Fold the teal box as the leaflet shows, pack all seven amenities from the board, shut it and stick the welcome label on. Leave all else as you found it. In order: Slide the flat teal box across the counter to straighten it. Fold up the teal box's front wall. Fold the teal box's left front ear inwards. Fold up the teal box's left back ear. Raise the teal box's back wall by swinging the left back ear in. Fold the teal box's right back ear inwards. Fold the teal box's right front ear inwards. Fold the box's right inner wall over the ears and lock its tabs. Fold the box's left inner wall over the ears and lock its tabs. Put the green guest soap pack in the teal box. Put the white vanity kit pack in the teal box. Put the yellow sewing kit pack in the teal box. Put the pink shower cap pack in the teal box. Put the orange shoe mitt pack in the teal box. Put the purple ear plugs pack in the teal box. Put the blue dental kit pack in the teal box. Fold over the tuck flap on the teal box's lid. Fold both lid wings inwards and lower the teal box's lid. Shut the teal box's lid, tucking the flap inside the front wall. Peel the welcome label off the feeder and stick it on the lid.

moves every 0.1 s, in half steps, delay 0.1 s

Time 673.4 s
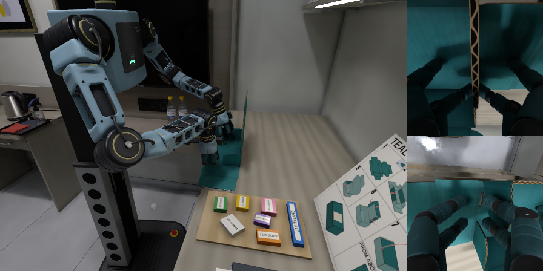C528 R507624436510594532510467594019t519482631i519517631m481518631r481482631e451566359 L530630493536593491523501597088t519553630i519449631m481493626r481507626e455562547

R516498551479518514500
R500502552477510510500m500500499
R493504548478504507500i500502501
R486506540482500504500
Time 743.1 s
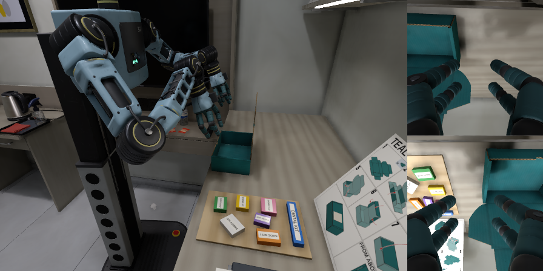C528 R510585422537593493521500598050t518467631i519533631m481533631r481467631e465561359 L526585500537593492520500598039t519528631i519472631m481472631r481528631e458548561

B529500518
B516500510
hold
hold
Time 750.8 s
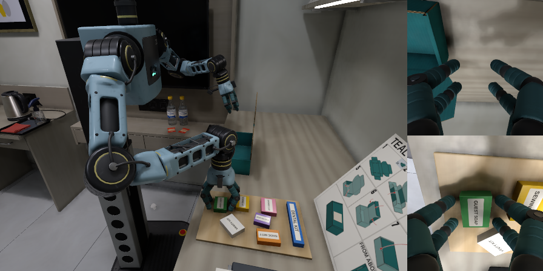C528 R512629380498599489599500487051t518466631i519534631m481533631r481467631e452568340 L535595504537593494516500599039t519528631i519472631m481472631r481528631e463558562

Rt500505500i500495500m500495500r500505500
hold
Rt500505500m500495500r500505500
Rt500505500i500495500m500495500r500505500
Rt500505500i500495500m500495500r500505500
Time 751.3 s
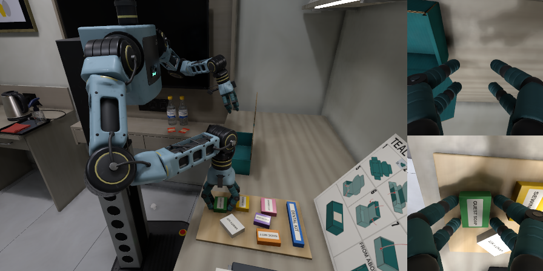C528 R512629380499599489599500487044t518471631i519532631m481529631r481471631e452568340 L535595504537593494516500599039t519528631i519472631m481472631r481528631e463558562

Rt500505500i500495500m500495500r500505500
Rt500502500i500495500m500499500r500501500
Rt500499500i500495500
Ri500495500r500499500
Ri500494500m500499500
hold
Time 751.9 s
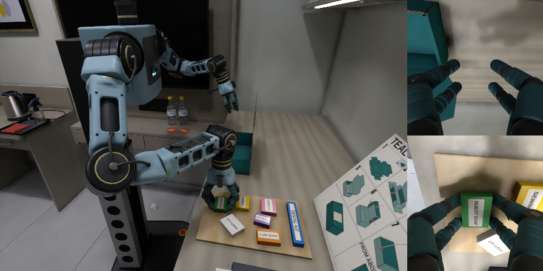C528 R512629380499599489599500487039t518474631i519529632m481528632r481473631e452568340 L535595504537593494516500599039t519528631i519472631m481472631r481528631e463558562

hold
Ri500494499
Ri500493499
hold
Rt500502500i500495499m500495499r500504499
Rt500507498i500489497m500489497r500511497
Rt500511497i500483495m500483495r500517495
Rt500511497i500482495m500483495r500517495
hold
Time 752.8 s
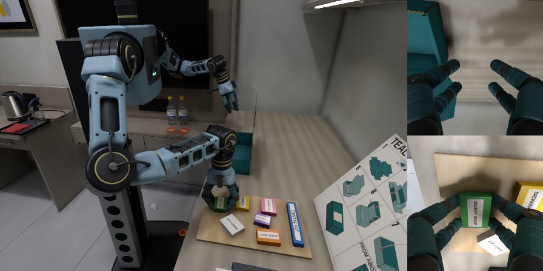C528 R512629380499599489599500487035t518475631i519527631m481526631r481474631e452568340 L535595504537593494516500599039t519528631i519472631m481472631r481528631e463558562

Rm500483495
hold
R498484499500498500500
R498456499500494500500
R497434501500488500500
R494430503500480500500
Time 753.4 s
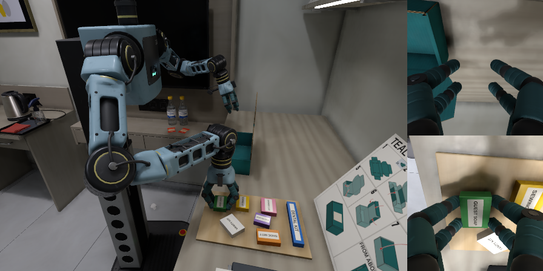C528 R512627380499599489599500488035t518475630i519526631m481526631r481475631e452567339 L535595504537593494516500599039t519528631i519472631m481472631r481528631e463558562

R489442503500470500500
R487458504500462500500
R483468507500456500500
R483472507500452500500
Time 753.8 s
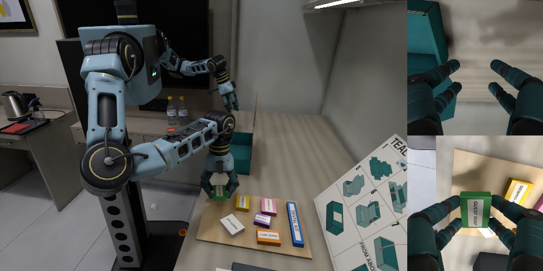C528 R510617381501599489600500503035t518475630i519526631m481526631r481475631e453563336 L535595504537593494516500599039t519528631i519472631m481472631r481528631e463558562

R482474509499452502500
R482474509499452502500
R484476510499452502500
R485476512502454501500
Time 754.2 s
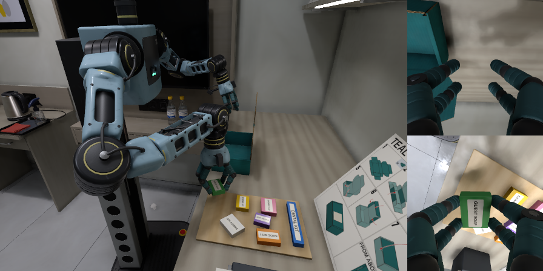C528 R508612382503599490595500531035t518475630i519526631m481526631r481475631e453559333 L535595504537593494516500599039t519528631i519472631m481472631r481528631e463558562

R491478522502456501500
R498480535500458500500
R509484552500462500500
R520488569500466500500
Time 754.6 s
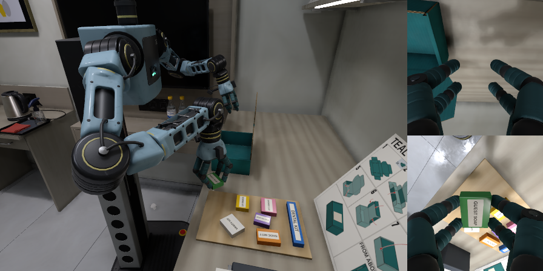C528 R506609385506599491583500555035t518475630i519526631m481526631r481475631e454557332 L535595504537593494516500599039t519528631i519472631m481472631r481528631e463558562

R531494588500470500500
R540496604500472500500
R546498614500474500500e593538585
R549498618501476498500e603516583
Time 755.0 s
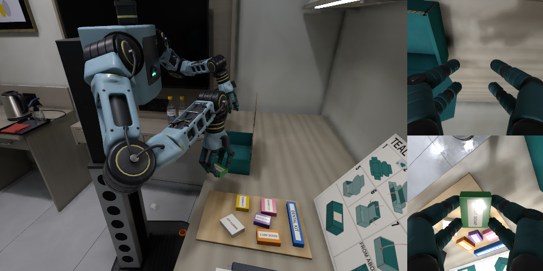C528 R511607399507599492571501570034t518475630i519526631m481525631r481475631e464567342 L535595504537593494516500599039t519528631i519472631m481472631r481528631e463558562

R550498621501476498500e601500582
R550500621503476499500e591500590
R550500621503476499500
R549500618503476499500
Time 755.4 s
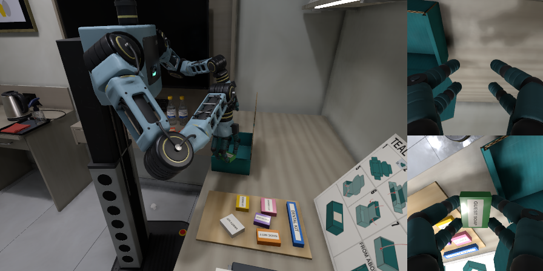C528 R520607419508599493561501580034t518475630i519526631m481525631r481475631e481569357 L535595504537593494516500599039t519528631i519472631m481472631r481528631e463558562

R549498618503476499500
R549498618503476499500
R549500618503478499500
R549502618503478499500
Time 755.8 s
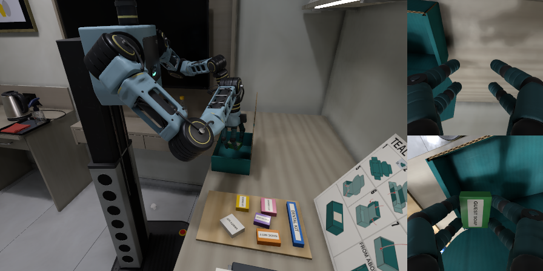C528 R529608439508599494549501587034t518475630i519526631m481525631r481475631e492568375 L535595504537593494516500599039t519528631i519472631m481472631r481528631e463558562

R546510606504478497500
R541524585504478497500
R532546555504478497500
R525570526504480497500
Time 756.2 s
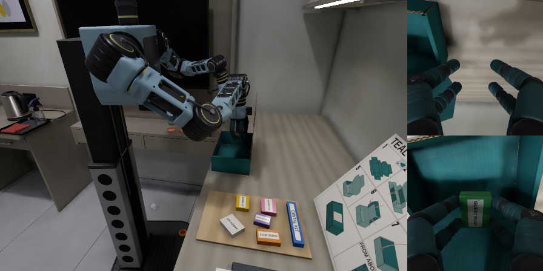C528 R538609458509600495537501593034t518475630i519526631m481526631r481475631e498563393 L535595505537593494516500599039t519528631i519472631m481472631r481528631e463558562

R517580507504482497500
R513582496503486499500
R508574493503490499500
R503564495
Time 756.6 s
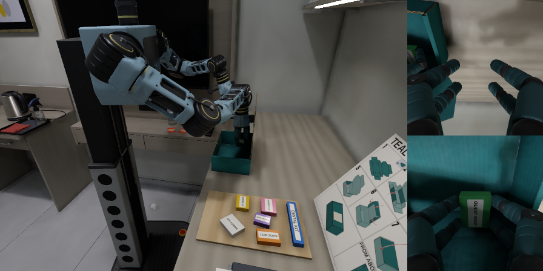C528 R542621462510599497526501597034t518475630i519526631m481525631r481475631e497564398 L535595504537593494516500599039t519528631i519472631m481472631r481528631e463558562

R500546496
R497524496
hold
hold
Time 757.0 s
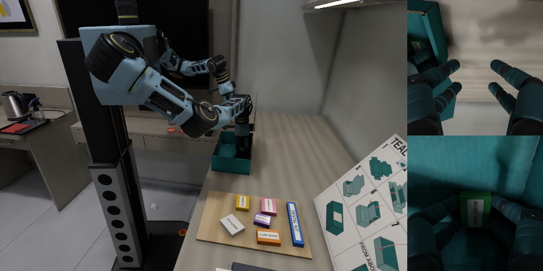C528 R543630462510600497524500597034t518475630i519526631m481525631r481475631e495565399 L535595504537593494516500599039t519528631i519472631m481472631r481528631e463558563

hold
hold
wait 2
R497498496
hold
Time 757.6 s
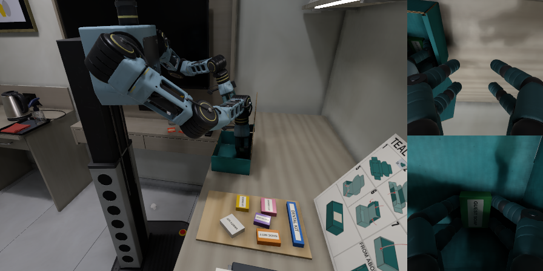C528 R543630461510599498524500597034t518475630i519526631m481525631r481475631e495565399 L535595504537593494516500599039t519528631i519472631m481472631r481528631e463558562

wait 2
Rt500507498i500487496m500487496r500512497
Rt500502499i500496499m500496499r500504499
Rt500499500i500501500m500501500r500499500
Rt500497500i500503500m500503500r500497500
Rt500495500i500505500m500505500r500495500
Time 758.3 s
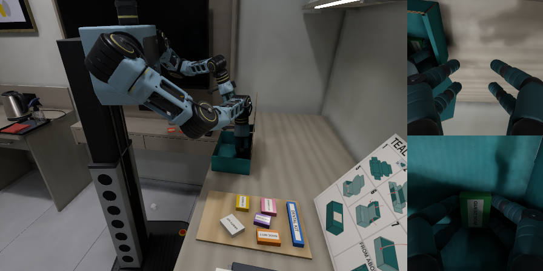C528 R542630461510599498524500597037t518474630i519528631m481527631r481473631e495565399 L535595504537593494516500599039t519528631i519472631m481472631r481528631e463558563

Rt500490500i500510500m500510500r500490500
Ri500508500m500508500r500492500
Ri500505500
Rm500502500
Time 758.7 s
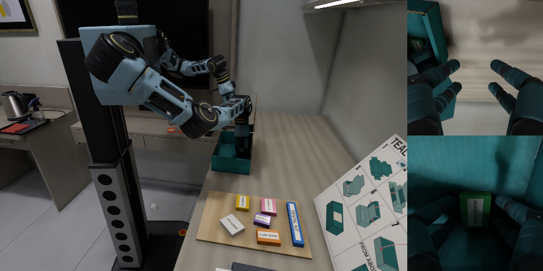C528 R542630461510599498524500597055t518465630i519536631m481535631r481465631e495565399 L535595504537593494516500599039t519528631i519472631m481472631r481528631e463558562

hold
Rt500500501
R497496496
R496488498
R492458498500504500500
R488426501500508500500
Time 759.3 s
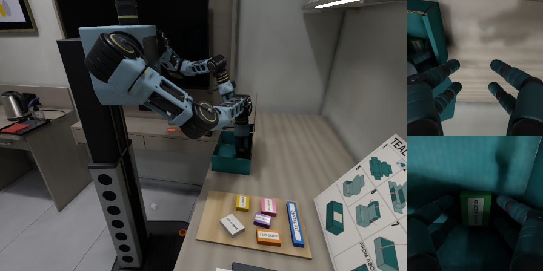C528 R542629461510599498524500597056t518464631i519536631m481536631r481464631e495565398 L535595504537593494516500599039t519528631i519472631m481472631r481528631e463558562

R483402498498510499500
R478398491500512500500
R470414466500512500500
R464438436500514500500
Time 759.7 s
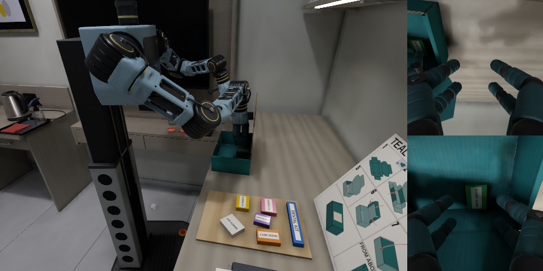C528 R540614461510599497530499596056t518464631i519536631m481536631r481464631e497564396 L535595504537593494516501599039t519528631i519472631m481472631r481528631e463558563

R453464403499514502500
R447482382497516501500 L497498496
R442494370499516502500
R439498366497516501500
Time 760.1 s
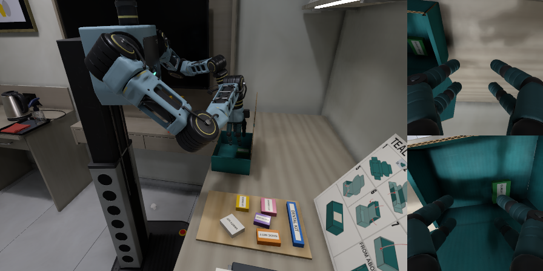C528 R532608445511599497537499593056t518464631i519536631m481536631r481464631e495567382 L535595504537593494516501599039t519528631i519472631m481472631r481528631e463558563

R439500366498516504500
R439500366496516503500
R442498366498516504500
R440498365497516501500
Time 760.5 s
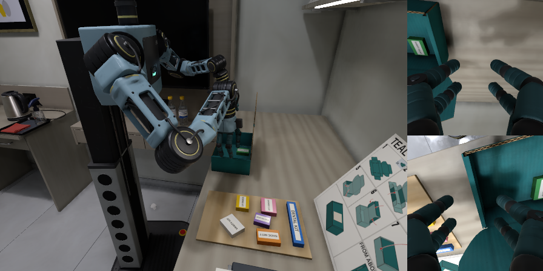C528 R522608423510599496546499589056t518464631i519536631m481536631r481464631e484569361 L535595504537593494516501599039t519528631i519472631m481472631r481528631e463558563

R440498365499516502500
R442498366497516501500
R451500369499518502500
R463502372499520502500
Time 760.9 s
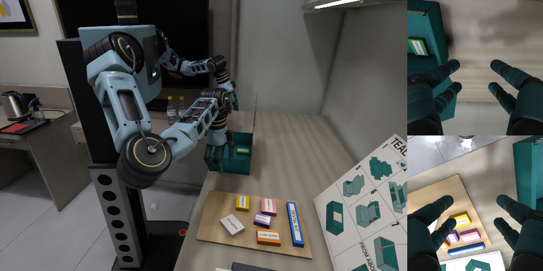C528 R512607401510599495554499584056t518464631i519536631m481536631r481464631e470562341 L535595504537593494516501599039t519528631i519472631m481472631r481528631e463558563

R479506376499526502500
R496508383499530502500
R518512388497538501500
R536516392497542501500
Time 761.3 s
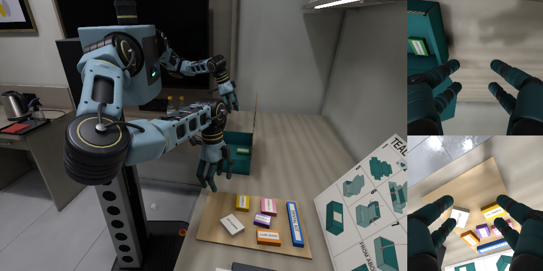C528 R509608380508599494566499575056t518464631i519536631m481536631r481464631e456546327 L535595504537593494516500599039t519528631i519472631m481472631r481528631e463558562

R550518395497546501500
R554518402500544500500
R538512432500532500500
R519506465
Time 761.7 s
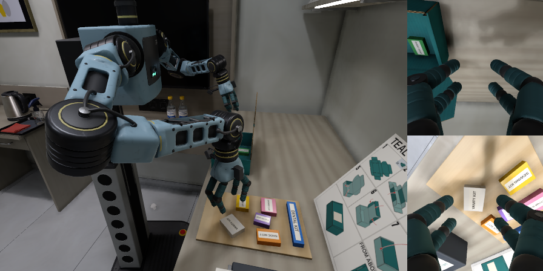C528 R517612362505600492583500556056t518464631i519536631m481536631r481464631e454539324 L535595504537593494516500599039t519528631i519472631m481472631r481528631e463558562

hold
hold
hold
hold
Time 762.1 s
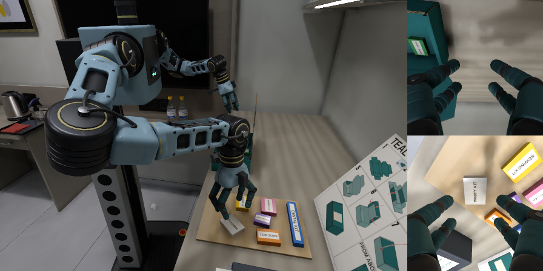C528 R519612360505599491586500552056t518464631i519536631m481536631r481464631e454539324 L535595504537593494516500599039t519528631i519472631m481472631r481528631e463558562

hold
hold
R499498502
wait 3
R497522501
R496544500
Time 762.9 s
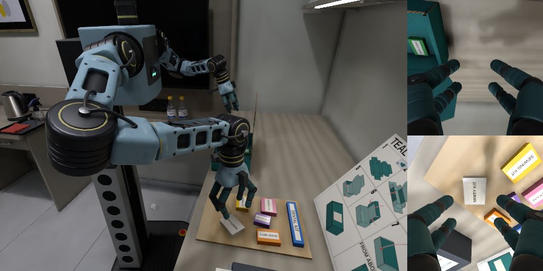C528 R519612360505599491585500552056t518464631i519536631m481536631r481464631e454539324 L535595504537593494516500599039t519528631i519472631m481472631r481528631e463558562

R496560500
R496560498
R496554500
R496546498
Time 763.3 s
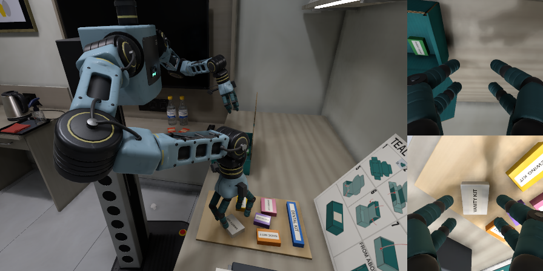C528 R519622360505600491585501552056t518464631i519536631m481536631r481464631e454544325 L535595504537593494516500599039t519528631i519472631m481472631r481528631e463558562

R497540501
R497534501
R497522501
hold
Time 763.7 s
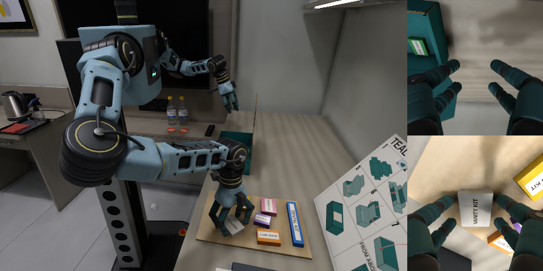C528 R518629360505599491585500552056t518464631i519536631m481536631r481464631e454548327 L535595504537593494516500599039t519528631i519472631m481472631r481528631e463558562

R497502501
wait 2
Rt500505500i500495500m500495500r500505501
hold
Rt500505500m500495500r500505500
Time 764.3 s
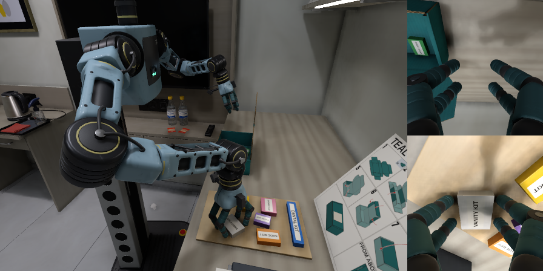C528 R518629360505599491585500552053t518465631i519535631m481534631r481466631e454548327 L535595504537593494516500599039t519528631i519472631m481472631r481528631e463558562

Rt500505500i500495500m500495500r500505500
Rt500505500i500495500m500495500r500505500
Rt500506500i500495500m500495500r500505500
Rt500506500i500495500m500499500r500501500
Rt500503499i500497499m500496499r500504499
Rt500506498i500490498m500489498r500510498
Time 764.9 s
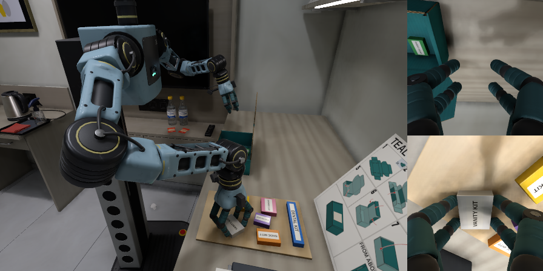C528 R518629360505599491585500552042t518471632i519529631m481529631r481471631e454548327 L535595504537593494516500599039t519528631i519472631m481472631r481528631e463558562

Rt500510497i500484496m500483496r500517496
Rt500511497i500482495m500482495r500518495
hold
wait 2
R497484501
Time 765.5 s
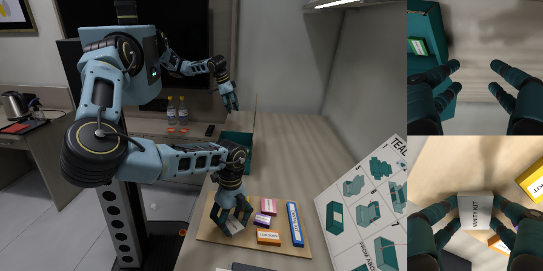C528 R518629360505599491585500552039t518473631i519528631m481528631r481472631e454548327 L535595504537593494516500599039t519528631i519472631m481472631r481528631e463558562

R497456501500498500500
R492432511500492500500
R483424527500484500500
R470432550500474500500
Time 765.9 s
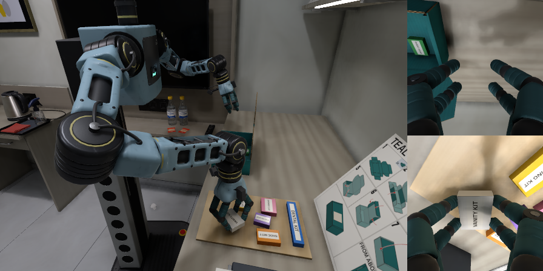C528 R518622361505599491584500554039t518473631i519528631m481528631r481472631e454545326 L535595504537593494516500599039t519528631i519472631m481472631r481528631e463558562

R457442570500464500500
R452450588500458500500
R454456596500456500500
R467464602500458500500
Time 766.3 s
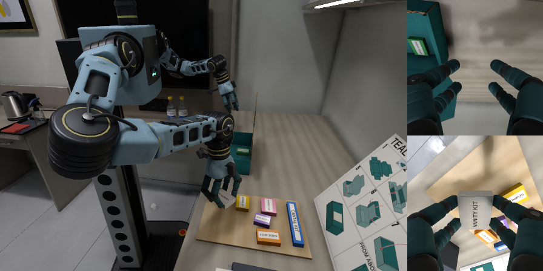C528 R511612372508599492571500570039t518473631i519528631m481528631r481472631e454541324 L535595504537593494516500599039t519528631i519472631m481472631r481528631e463558562

R481472605502462501500
R502478609502468501500
R521486610500474500500
R537492614500480500500
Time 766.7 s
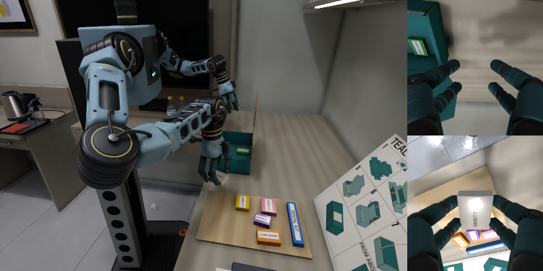C528 R509608390509599494555500584039t518473631i519528631m481528631r481472631e459551329 L535595504537593494516500599039t519528631i519472631m481472631r481528631e463558562

R547498617500482500500
R553500618500482500500
R555500619500482500500
R556498617501484498500
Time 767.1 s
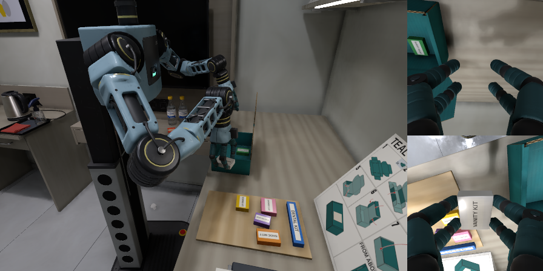C528 R518608410509599495545501589039t518473631i519528631m481528631r481472631e473565345 L535595504537593494516500599039t519528631i519472631m481472631r481528631e463558562

R554498616501484498500
R555500615501484498500
R555502615503484499500
R550512603503484499500
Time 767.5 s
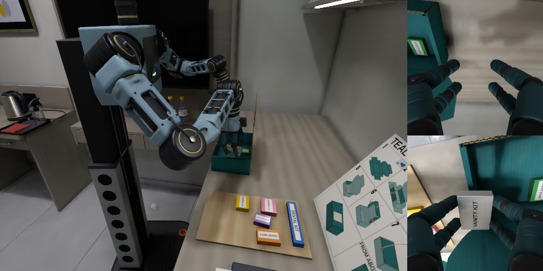C528 R528608430509599495536502593039t518473631i519528631m481528631r481472631e486569364 L535595504537593494516500599039t519528631i519472631m481472631r481528631e463558562

R543526581504486497500
R534548552502488496500
R525570525504488497500
R518582505503490499500
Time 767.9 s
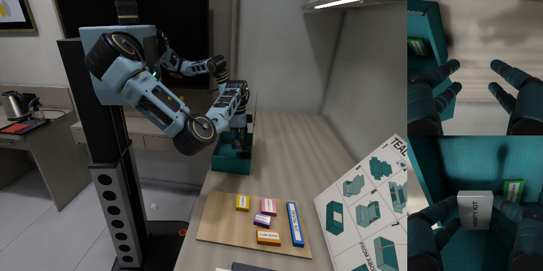C528 R535613444509599496528501596039t518473631i519528631m481528631r481472631e493568379 L535595504537593494516500599039t519528631i519472631m481472631r481528631e463558563

R512584495503492499500
R508574493
R503562495
R500544496
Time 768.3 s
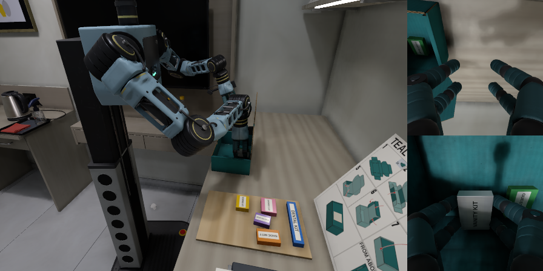C528 R538626444509600497524501597039t518473631i519528631m481528631r481472631e492570381 L535595504537593494516500599039t519528631i519472631m481472631r481528631e463558563

R497524496501500498500
hold
hold
R499500497
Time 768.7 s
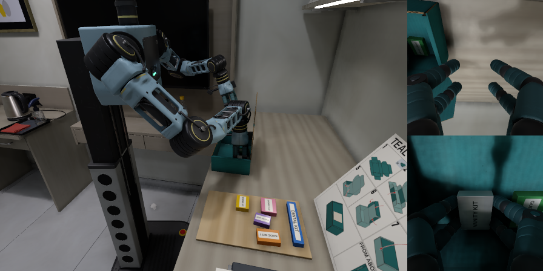C528 R538630444510599497524500597039t518473631i519528631m481528631r481472631e490571381 L535595504537593494516500599039t519528631i519472631m481472631r481528631e463558563

R499500497
Rt500507499i500487497m500487497r500513497
Rt500502499i500496499m500495499r500504499
Rt500499500i500501500m500501500r500499500
Rt500497500i500503500m500503500r500497500
Rt500495500i500505500m500505500r500495500
Rt500493500i500507500m500507500r500493500
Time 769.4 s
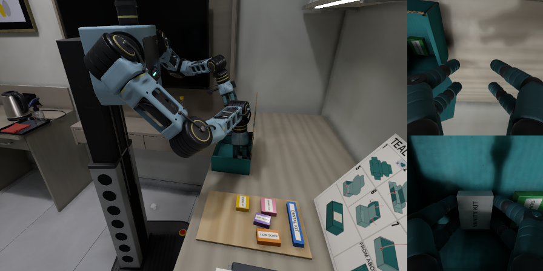C528 R538630444510599497524500597044t518470631i519530631m481530631r481470631e490571381 L535595504537593494516500599039t519528631i519472631m481472631r481528631e463558563

Rt500495500i500505500r500495500
Rm500503500
hold
R498496499
R496488498
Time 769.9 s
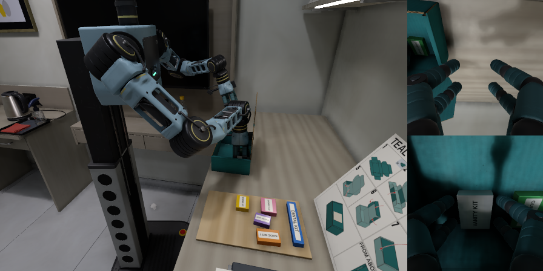C528 R538630444510599497524500597055t518465631i519535631m481535631r481465631e490571381 L535595504537593494516500599039t519528631i519472631m481472631r481528631e463558563

R494458499500508500500
R488426498500514500500
R483402498500520500500
R478398491500524500500
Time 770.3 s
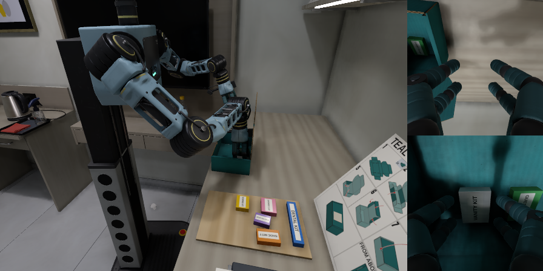C528 R537625444510599497527500596055t518465631i519536631m481535631r481465631e491570380 L535595504537593494516501599039t519528631i519472631m481472631r481528631e463558563

R469414468500528500500
R460438438500530500500
R448466405499534502500e468502418
R439484383499536502500e462490392
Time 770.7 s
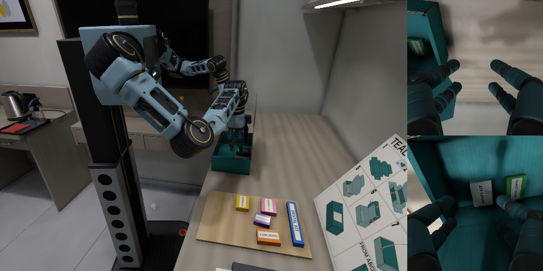C528 R533610440510599496541499591055t518464631i519536631m481535631r481465631e491569376 L535595505537593494516501599039t519528631i519472631m481472631r481528631e463558563

R433494373499538502500e449484381
R433498370499538502500
R433498370498538504500
R434498371498538504500
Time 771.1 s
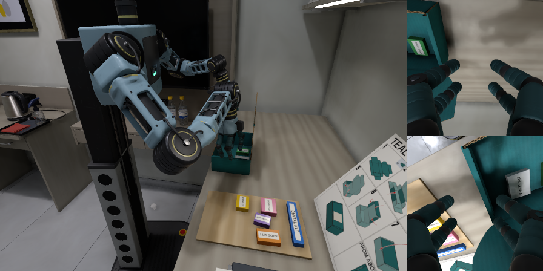C528 R523608420510599495560499580055t518464631i519536631m481535631r481465631e482568357 L535595504537593494516501599039t519528631i519472631m481472631r481528631e463557563

R438498373499538502500
R442500377499538502500
R455500391499540502500
R471502408497542501500
